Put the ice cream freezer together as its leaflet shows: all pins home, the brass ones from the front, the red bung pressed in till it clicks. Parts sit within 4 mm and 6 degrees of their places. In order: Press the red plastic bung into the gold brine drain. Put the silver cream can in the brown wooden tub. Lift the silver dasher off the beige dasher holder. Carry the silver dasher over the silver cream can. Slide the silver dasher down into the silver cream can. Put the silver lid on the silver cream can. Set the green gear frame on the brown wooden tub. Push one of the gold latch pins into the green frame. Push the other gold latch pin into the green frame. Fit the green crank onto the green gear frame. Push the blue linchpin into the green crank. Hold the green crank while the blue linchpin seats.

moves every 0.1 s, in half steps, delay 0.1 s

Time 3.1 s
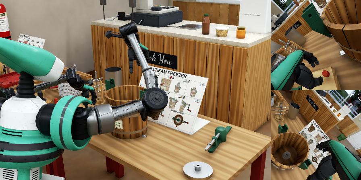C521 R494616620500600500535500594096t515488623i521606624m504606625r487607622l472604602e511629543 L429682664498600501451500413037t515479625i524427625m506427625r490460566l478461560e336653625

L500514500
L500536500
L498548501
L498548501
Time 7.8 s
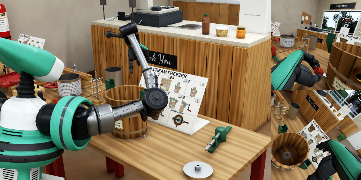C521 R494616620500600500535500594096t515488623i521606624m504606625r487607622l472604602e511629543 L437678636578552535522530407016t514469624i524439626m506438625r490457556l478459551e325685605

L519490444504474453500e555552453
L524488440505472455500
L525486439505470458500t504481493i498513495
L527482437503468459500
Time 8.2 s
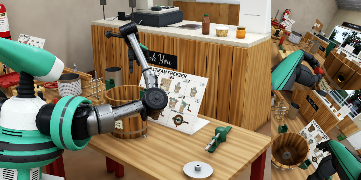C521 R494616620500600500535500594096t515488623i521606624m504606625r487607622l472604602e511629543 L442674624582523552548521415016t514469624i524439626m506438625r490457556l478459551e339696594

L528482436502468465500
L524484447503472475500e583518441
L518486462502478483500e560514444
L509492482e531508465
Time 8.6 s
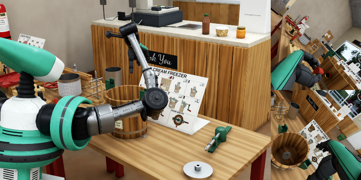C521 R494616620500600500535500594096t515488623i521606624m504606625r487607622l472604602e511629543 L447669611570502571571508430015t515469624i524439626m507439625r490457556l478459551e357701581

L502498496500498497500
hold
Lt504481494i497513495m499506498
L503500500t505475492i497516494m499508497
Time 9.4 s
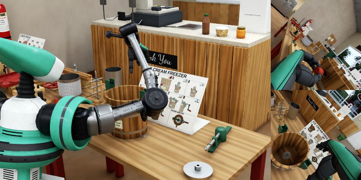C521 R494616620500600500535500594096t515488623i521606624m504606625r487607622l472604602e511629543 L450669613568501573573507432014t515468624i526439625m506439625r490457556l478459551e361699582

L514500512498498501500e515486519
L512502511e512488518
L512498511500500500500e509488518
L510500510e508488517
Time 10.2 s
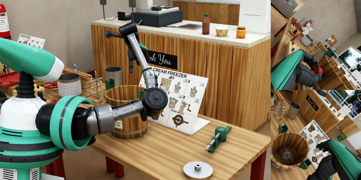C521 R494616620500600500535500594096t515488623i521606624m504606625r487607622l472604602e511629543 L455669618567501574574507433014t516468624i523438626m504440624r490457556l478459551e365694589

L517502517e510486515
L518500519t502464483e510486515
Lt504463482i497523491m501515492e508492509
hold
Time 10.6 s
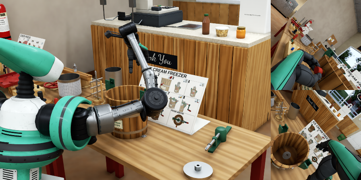C521 R494616619500600500535500594096t515488623i521606624m504606625r487607622l472604602e511629543 L456670618567501574574507433014t516468624i523438626m504440624r490457556l478459551e366692592

hold
L508500509
L504500505
L500500500
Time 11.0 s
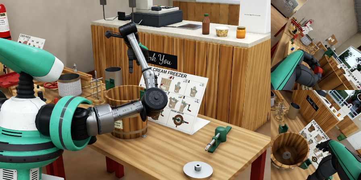C521 R494616620500600500535500594096t515488623i521606624m504606625r487607622l472604602e511629543 L455670618567502574574507433014t516468624i523438626m504440624r490457556l478459551e366692592

L497500497500500500500
hold
hold
hold
hold
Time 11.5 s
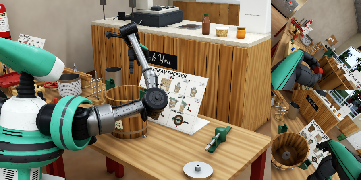C521 R494616620500600500535500594096t515488623i521606624m504606625r487607622l472604602e511629543 L455670618567502574574507433014t516468624i524438626m505440624r490457556l478459551e366692592

Lt503472488i498518493m501512494
Lt501490497i499506498m501504498
Lt500501500i500499500m500499500
Li499499500m499499500
Lt499501500i499498500m499499500
Lt500502500i499498500m500498500
Lt500505500i500494500m500494500r500501501l500501501
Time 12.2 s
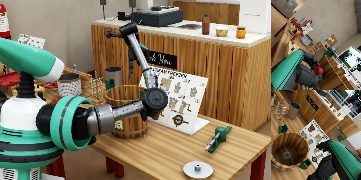C521 R494616620500600500535500594096t515488623i521606624m504606625r487607622l472604602e511629543 L455670618567502574574507433021t516471624i523434626m504437625r490457556l478459551e366692592

Lt499509500i500491499m501489500r500500503l500501504
Lt499507500i501494499m501492500r500501504l500501503
Lm502496500r500503505l501501505
Lr500502506l501501504
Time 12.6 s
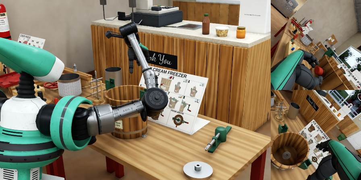C521 R494616620500600500535500594096t515488623i521606624m504606625r487607622l472604602e511629543 L455670618567502574574507433036t515479624i524427626m506428625r490459561l478460556e366692592

Li500501500l501501504
hold
Lr500500502
Ll500500501
L497498497
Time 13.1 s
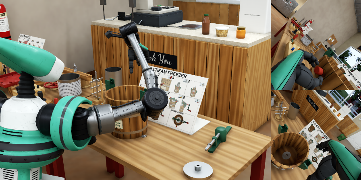C521 R494616620500600500535500594096t515488623i521606624m504606625r487607622l472604602e511629543 L455670618567502574574507433036t515479624i524428625m506428625r490460566l479461559e366692592

L486498486
L474500474
L469498471
L472494479e481520477
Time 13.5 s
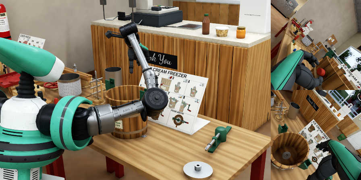C521 R494616620500600500535500594096t515488623i521606624m504606625r487607622l472604602e511629543 L451669613567502574574507433036t515479624i524428625m506428625r490460566l479461560e363694591

L487478503e488522469
L500464528e500508487
L505460535e507488515
L505468529e508484522
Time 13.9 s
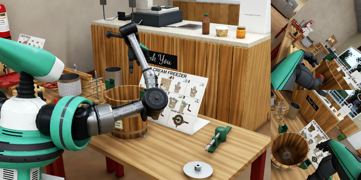C521 R494616620500600500535500594096t515488623i521606624m504606625r487607622l472604602e511629543 L450663617567502574574507433036t515479624i524428626m506428625r490460566l479461560e362695589

L503482516
hold
hold
hold
Li500499500
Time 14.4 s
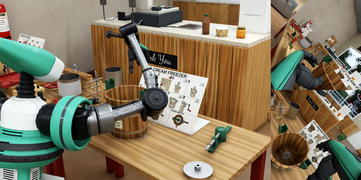C521 R494616620500600500535500594096t515488623i521606624m504606625r487607622l472604602e511629543 L450661619567502574574507433036t515479624i524428626m506428625r490460566l479461560e363694590

Lt500506502i500491500m500496501r500500501
Lt498525501i500471497m500482500r499499515l500501504
Lt499542493i498459491m499463495r497476541l499493529
Lt500547482i497457484m498456488r497434545l495460545
Lt500533482m498463485r498419524l489422524
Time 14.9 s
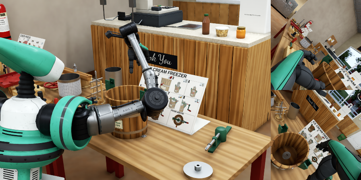C521 R494616620500600500535500594096t515488623i521606624m504606625r487607622l472604602e511629543 L450661619567502574574507433096t514511623i523393621m506401623r488450597l479461579e363694590

Li499484489r500435497l491423494
Lt501505495i500493495m499489493
Lt501502498r500488493l501486489
R500498500 L500498500t501501499r500495497l501497497
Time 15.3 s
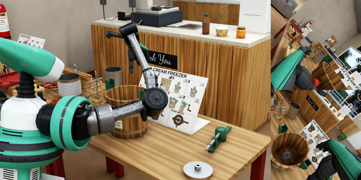C521 R494616620500600500535500594096t515488623i521606624m504606625r487607622l472604602e511629543 L450661619567502574574507433096t515536607i521371607m504371609r487373606l469378587e363694590

R499486498e499484493 L499486498l501498498e500488500
R498468494502500499500e497464484 L499470498502500499500l500498497e497468497
R497452493e495448481 L497454497e493456482
R498446494e492440483 L496446495e494450479
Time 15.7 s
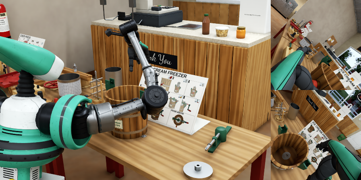C521 R494610619501600501535499594096t515488623i521606624m504606625r487607622l472604602e511622541 L450655619567501574574507433096t515536606i521370607m504370608r487369604l470376585e363689589

R499448498e492442486 L499448496e494452479
R500456503e492448486 L500456500e494456479
R500464503e493452485 L501462502e493456482
R501464502e494454487 L501462502e493452488
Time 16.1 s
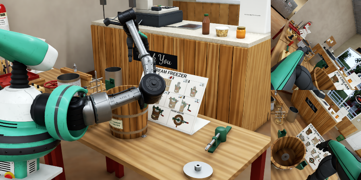C521 R494600619501600500535500594096t515488623i521606624m504606625r487607622l472604602e509609538 L450645619567501574574507433096t515536606i521370607m504370608r487369604l470377586e362678585

R500460500e494454487 L500462500e492450491
R500462500e494452487 L498462501e492450493
R501470502e494456487 L498468501e492452493
R501482504e497464487 L501482502498500501500e491458492
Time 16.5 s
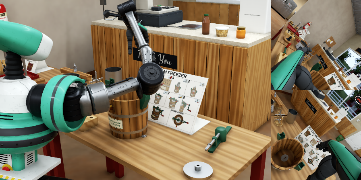C521 R494592619501600500535500594096t515488623i521606624m504606625r487607622l472604602e507599536 L450637619567500574574507433096t515536606i521370607m504370608r487369604l470377586e360667583

R501498504498500501500e498482491 L501496502e495478494
hold
hold
hold
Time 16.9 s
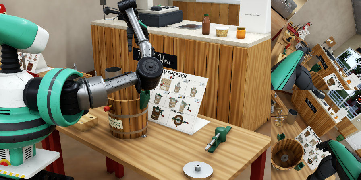C521 R494591620500600499535501594096t515488623i521606624m504606625r487607622l472604602e507597534 L450636619567502574574507433096t515536606i521370607m504370608r487369604l470377586e359665582

hold
B500501499
B504504493
R500498500 B510510483
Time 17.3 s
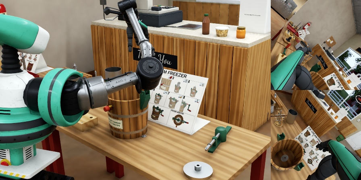C521 R495591619500600500536500593096t515488623i521606624m504606625r487607622l472604602e507597534 L450636619568501574573507432096t515536606i521370607m504370608r487369604l470377586e359664583

B516517472
B522524462
B528529453
B533533445
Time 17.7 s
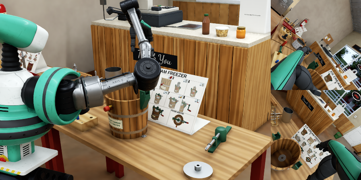C521 R499591619500600500544500590096t515488623i521606624m504606625r487607622l472604602e503597533 L455636623574501567567507426096t515536606i521370607m504370608r487369604l470377586e362664598

B537536439
B539539435
B540540433
B540540433
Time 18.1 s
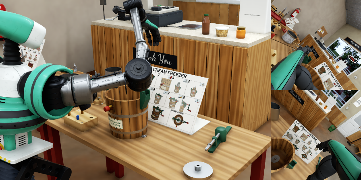C521 R509591617500600500562500578096t515488623i521606624m504606625r487607622l472604602e495597531 L467636630587501550550507413096t515536606i521370607m504370608r487369604l470377586e369664622

B539539435
B536536440
B533532446
B528528453
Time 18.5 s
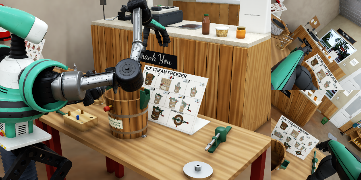C521 R517591613500600499575500566096t515488623i521606624m504606625r487607622l472604602e488597531 L478636634594501533533507406096t515536606i521370607m504370608r487369604l470377586e381664644

B522523462
B515517473
B509510485
hold
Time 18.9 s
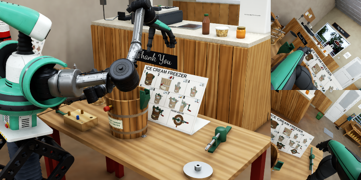C521 R521591611500600499581501559096t515488623i521606624m504606625r487607622l472604602e485597532 L484636635597501525525507403096t515536606i521370607m504370608r487369604l470377586e388664653

hold
hold
hold
hold
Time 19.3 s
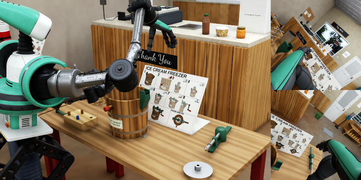C521 R521591610500600500581500559096t515488623i521606624m504606625r487607622l472604602e485597532 L484636634597501525525507403096t515536606i521370607m504370608r487369604l470377586e388664653

hold
hold
hold
L499490523498504508500t500496504i500505504m500505504r500504504l501502503
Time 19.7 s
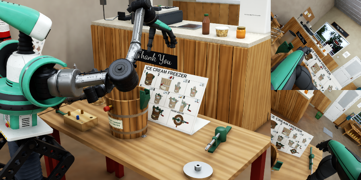C521 R521591610500600500581500559096t515488623i521606624m504606625r487607622l472604602e485597532 L484636634597501525525507403096t515536606i521370607m504370608r487369604l470377586e388664653

L496484551496508518500i500506505r500505505
L493488582495514528500t500496504m500505504r500505504
L489494601495516536500t500498501i500501500m500501500r500503502e458492573
L486496611496518539500t500491505i500504502m500503501e456484578
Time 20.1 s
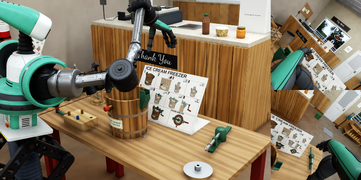C521 R521591610500600500581500559096t515488623i521606624m504606625r487607622l472604602e485597532 L483635650596521515514507401096t515532611i521376612m504375613r487375609l471380589e381664665

L488498611497518537500t500499501i500499500m501500500e455478574
L486502611497516537500t500496502i500503502m500502501e455474568
L484504608499516537500t500504498i500499500m500499501e458468564
L482504608501516538500t500502499e462462561
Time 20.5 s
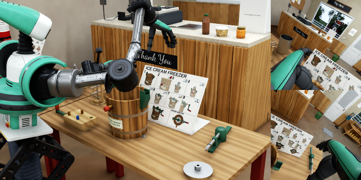C521 R521591610500600500581500559096t515488623i521606624m504606625r487607622l472604602e485597532 L480636674588548502499507400096t515528613i521378613m504376613r487375609l471380589e371658680

L481506612501516538500e463458557
L481506612501516536500e467456552
L482508610501516536500e473456546
L480508609504516535500e479454539
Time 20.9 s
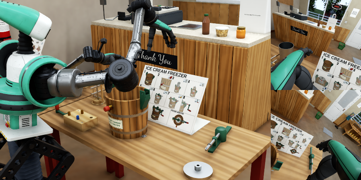C521 R521591610500600500581500559096t515488623i521606624m504606625r487607622l472604602e485597532 L475639698571570493485506401096t515530612i521376612m504375614r487375609l471380589e364649692

L480508609506514535500e485454535
L478510608506514533500
L479512607506514533500
L478512608509514532500
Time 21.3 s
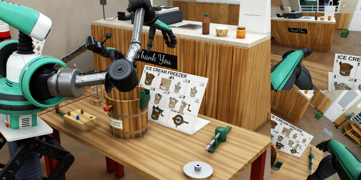C521 R521591610500600500581500559096t515488623i521606624m504606625r487607622l472604602e485597532 L470642722550586489472504404096t515530612i521376612m504375614r487375609l471380589e362639698

L476512608509514532500
L475514605511514533500
L475516603511514531500
L475518603512514529500
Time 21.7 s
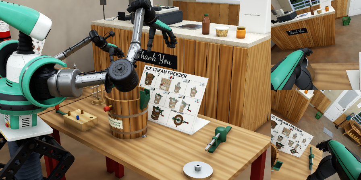C521 R521591610500600500581500559096t515488623i521606624m504606625r487607622l472604602e485597532 L464645745527596490460502408096t515530612i521376612m504375614r487375609l471380589e366631701

L474520603514514530500
L473522598514512528500
L475524591513510525500
L480526569510508520500
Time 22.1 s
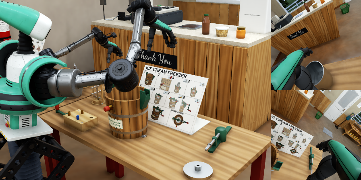C521 R521591610500600500581500559096t515488623i521606624m504606625r487607622l472604602e485597532 L458649765508600496452500412096t515530612i521376612m504375614r487375609l471380589e375622701

L486524544508506513500
L493516521
hold
hold
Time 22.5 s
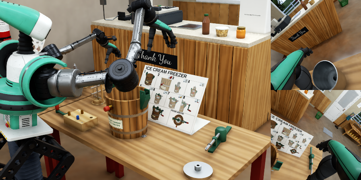C521 R521591610500600500581500559096t515488623i521606624m504606625r487607622l472604602e485597532 L455653774500600499448499414096t515530612i521376612m504375614r487375609l471380589e378619700

hold
L498524499
L497546501
L497558501502500501500
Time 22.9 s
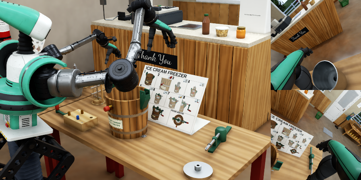C521 R521591610500600500581500559096t515488623i521606624m504606625r487607622l472604602e485597532 L455659774500600500448500414096t515530612i521376612m504375614r487375609l471380589e377621700

L500558500
L500550500
L500538500
L498534499
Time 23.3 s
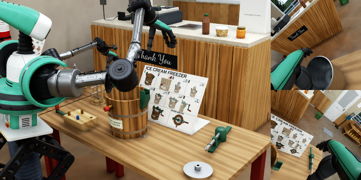C521 R521591610500600500581500559096t515488623i521606624m504606625r487607622l472604602e485597532 L455670774500600500448500414096t515530612i521376612m504375614r487375609l471380589e377626699

L500530500
L500518500
hold
hold
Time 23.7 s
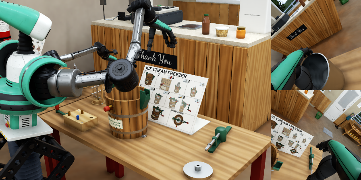C521 R521591610500600500581500559096t515488623i521606624m504606625r487607622l472604602e485597532 L455674774500600501448500414096t515531612i521376612m504375614r487375609l471380589e378627698

hold
Lt500498501i500503502m500504502r500502502l501502502
Lt500496503i500505504m500506504r500504504l501504504
Li500505504m500506504r500505504
Lt500502499i500505504m500505504r500505504l500504504
